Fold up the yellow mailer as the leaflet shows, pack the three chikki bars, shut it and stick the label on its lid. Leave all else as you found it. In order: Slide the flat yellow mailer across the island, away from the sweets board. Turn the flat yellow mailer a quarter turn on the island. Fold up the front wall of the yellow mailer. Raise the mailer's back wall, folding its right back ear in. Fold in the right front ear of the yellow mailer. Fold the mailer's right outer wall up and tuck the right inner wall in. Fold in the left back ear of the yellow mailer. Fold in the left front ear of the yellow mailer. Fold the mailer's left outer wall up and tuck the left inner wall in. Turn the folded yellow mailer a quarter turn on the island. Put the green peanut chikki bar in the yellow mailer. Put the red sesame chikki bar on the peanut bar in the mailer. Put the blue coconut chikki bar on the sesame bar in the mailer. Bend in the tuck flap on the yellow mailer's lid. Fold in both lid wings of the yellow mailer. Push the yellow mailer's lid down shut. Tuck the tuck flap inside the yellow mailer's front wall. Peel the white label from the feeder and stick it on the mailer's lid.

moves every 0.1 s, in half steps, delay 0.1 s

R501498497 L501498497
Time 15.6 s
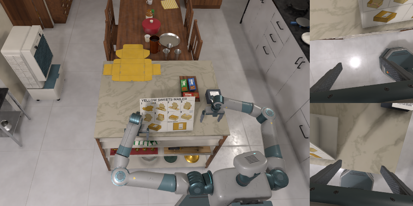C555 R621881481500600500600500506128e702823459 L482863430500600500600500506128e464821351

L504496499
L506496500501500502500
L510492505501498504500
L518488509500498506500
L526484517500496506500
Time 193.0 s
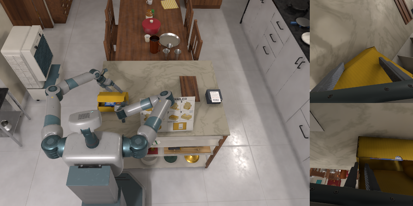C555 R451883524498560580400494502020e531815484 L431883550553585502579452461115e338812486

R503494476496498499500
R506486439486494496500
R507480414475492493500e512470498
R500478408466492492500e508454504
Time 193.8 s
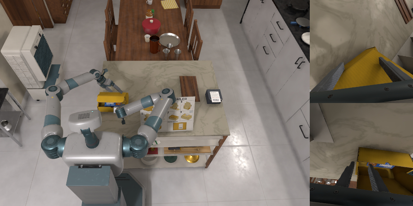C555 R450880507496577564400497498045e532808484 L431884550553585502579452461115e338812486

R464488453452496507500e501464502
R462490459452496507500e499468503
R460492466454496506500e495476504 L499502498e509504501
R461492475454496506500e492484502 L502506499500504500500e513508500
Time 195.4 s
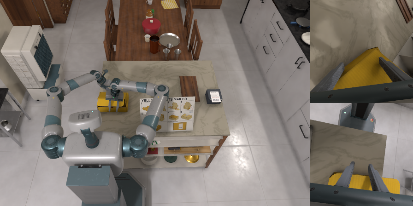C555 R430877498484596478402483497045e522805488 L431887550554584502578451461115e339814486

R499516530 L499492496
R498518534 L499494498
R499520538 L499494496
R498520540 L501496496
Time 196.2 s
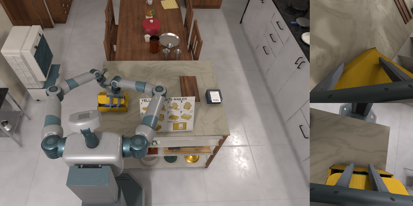C555 R430883509484596478402483498045e518809489 L431884550554584502578451461115e339813486

R503502535509502501500 L500512494
R505502522521504500500e510486499 L500518494
R505504509532504501500 L501524491
R505502503538506501500 L501524491
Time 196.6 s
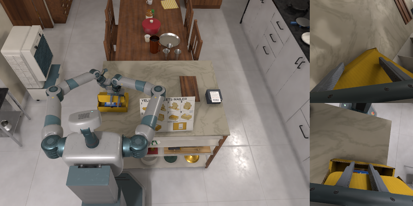C555 R430884515483597481402482498045e517809489 L431885551554584502578451461115e339814486

R502500499542506501500 L501522491
R501500496544508501500 L500522492
R500498494549508501500 L500522492
R500498494549508501500 L500522492
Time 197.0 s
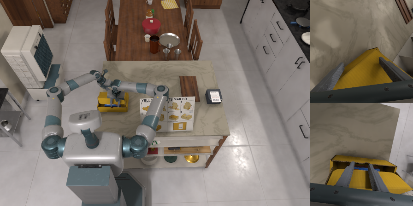C555 R430885515483598504401483498045e522805488 L431887550554584502578450461116e339816486

R498496492545506503500 L500522494
R498498494534504502500 L499518496
R503492484521502502500 L500516500
R516480465511502501500 L499516503
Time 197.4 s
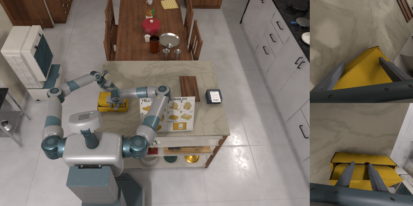C555 R430884514483594529402483498045e525805487 L431889550554584501577450460116e340817486

R527466447e524480490 L499518504
R532458435e530474489 L499522504
R528464441e524476490 L499524503
R517478461 L499526503
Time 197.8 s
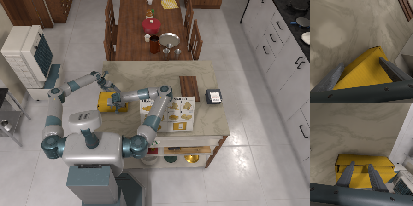C555 R433881508483592534402482498045e529803486 L431891550554584500577450460116e341818486

L499524503
L499518503
L497496505
L497466509
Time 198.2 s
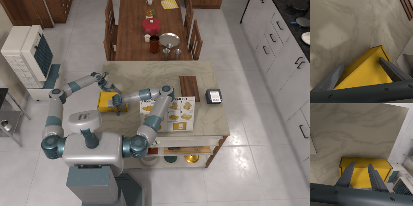C555 R436877502483592534402482498045e530801485 L431894550554584500577450460116e342820486

L497452511
L500456506e507468508
Le506482505
L499488498
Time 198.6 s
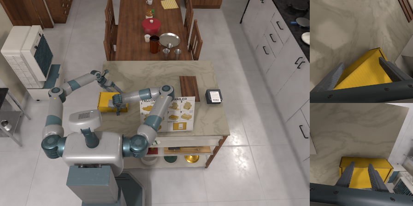C555 R436877502483593534402482498045e531801485 L431889552553585501578452460115e341816486

hold
hold
L499498498
hold
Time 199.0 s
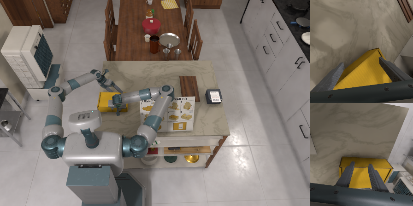C555 R436877502483593534402482498045e530801485 L431888552553585501578452460115e341815486

L499496496
L496496495
hold
hold
hold
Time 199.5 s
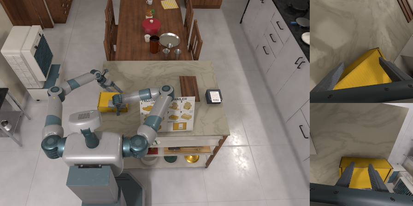C555 R436877502483593534402482498045e530801485 L431887551553585501578452460115e341815486

L501498497
hold
R506496494 L501490497
R532480475492500494500 L500454500504502501500
R563462455482500491467 L498416501509504503460
R587446437477498486500e557444469 L499396498519508509460
R597442430472498486500e568440462 L500400494528514514460
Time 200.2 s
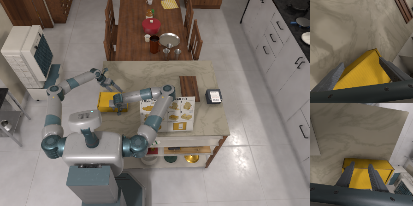C555 R440875499485594530401485498038e534799483 L431882552553585503578453458108e340811486

R601440426472498484500e565438459 L500414492535518516460
R601440428470498484500 L498426492537518518468
R601440428469498482500 L497434490539520517500e483432493
R594442433472500484500 L497434490540520519500
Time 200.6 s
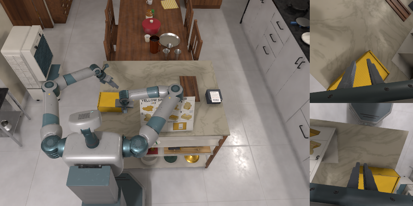C555 R456866488492598516400492499012e545789477 L431867551546588514577469445036e336799486

R568456449479500488500 L497436490540520519500
L499438490538518520500
R513490488 L500442492537518518500
L498444492537518518500
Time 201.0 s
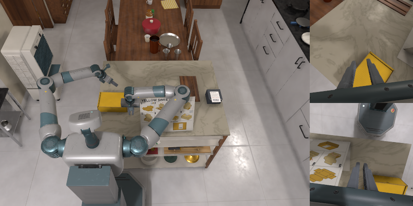C555 R468858479499600503400499499012e553784470 L431856550539587529572491432036e333787484

L498448492539520517500
R499498496 L498448492539520517500e497456490
L500450492540520519500e497460490
L500452494540518519500e497464490
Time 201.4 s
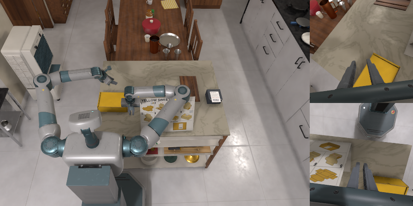C555 R469858479499600502400499499012e553783470 L431849549535584542565511425036e332779482

L500454494540518519500e500470492
L498456494537518518500e498474492
L501456496537520518500e496478493
L500458494539520517500e496482493
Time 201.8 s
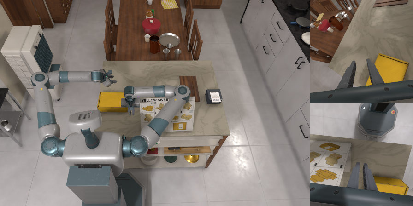C555 R469858479500600502400500499012e553783470 L431840549531575559553538424036e331773481

L500460494540520519500e496488495
L502458493540518519500e494492495
L503460495539518517500e495498497
L502462493539518517500e492498496
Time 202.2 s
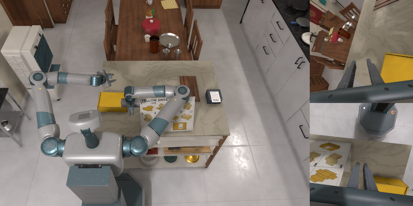C555 R469858479500600502400500499012e553783470 L431834548531563571540559430036e330770479

L502462493539520517500
L502460493540520519500
L502458493540520519500
L502460493539518517500
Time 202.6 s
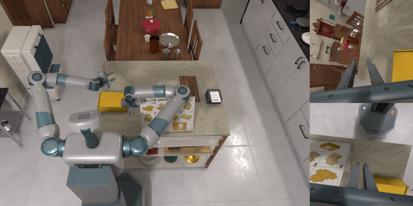C555 R469858479500600502400500499012e553783470 L431827547534550580525577441036e329769478

L503460491539518517500
L503460491539518517500
L505460490539520517500e488504495
L503462491537518518500
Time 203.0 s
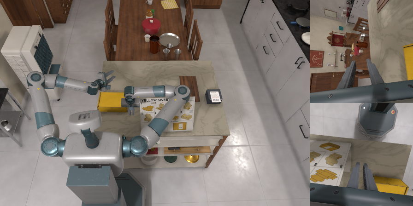C555 R469858479500600502400500499012e553783470 L432822547538537585513589456036e326770478

L501472491527514512500
L500484494
hold
hold
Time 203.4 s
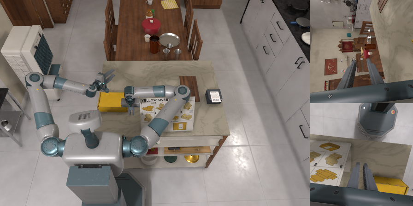C555 R469858479500600502400500499012e553783470 L433816545543524587501596473036e325770477

L499498498
hold
B500499500
B499495500
B499489500
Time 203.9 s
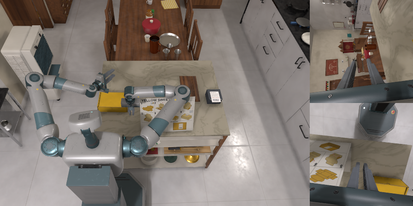C555 R469858479500600502400500499012e553783470 L433816545544523587501597474036e325770477

B498483500
B497478500
B496472500
B496467500
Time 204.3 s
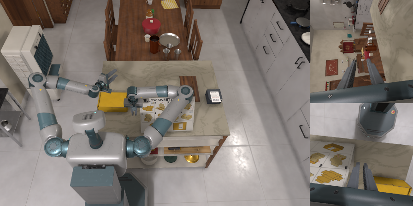C555 R475858478500600502400500499012e560783469 L439816545544523587501597474036e331770476

B495462500
B494457500
B494453500
B493449500
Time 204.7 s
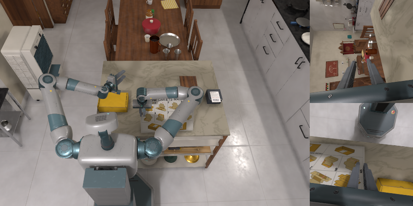C555 R492858477500600502400500499012e576783468 L455816543544523587501597474036e348770474

B493445500
B492441500
B492438499
B491435499
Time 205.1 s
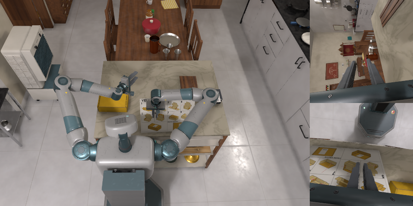C555 R516858474500600502400500499012e600783465 L479816540544523587501597474036e372770472

B491432500
B491430500
B491429500
B491428500
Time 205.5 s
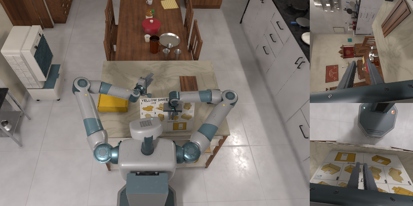C555 R546858471500600502400500499012e630783462 L509816537544523587501597474036e401770469

B490427500
B490427500
B490428500
B491428500
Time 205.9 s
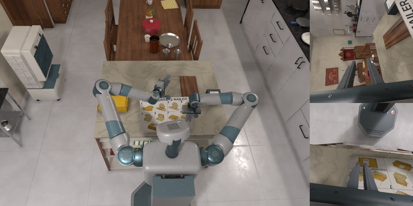C555 R578858467500600502400500499012e662783458 L542816534544523587501597474036e433770465

B491429500
B491431500
B491433500
B492435500
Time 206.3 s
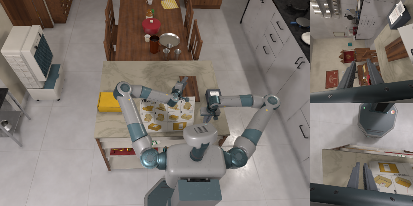C555 R605858464500600502400500499012e693783455 L569816531544523587501597474036e464770462

B492438500
B492441499
B492444499
B493448500
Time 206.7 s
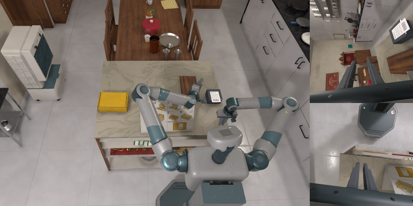C555 R637858461499600502400499499012e721783452 L601816528544523587501597474036e492770459

B494453500
B495458500
B495462500
B495467500
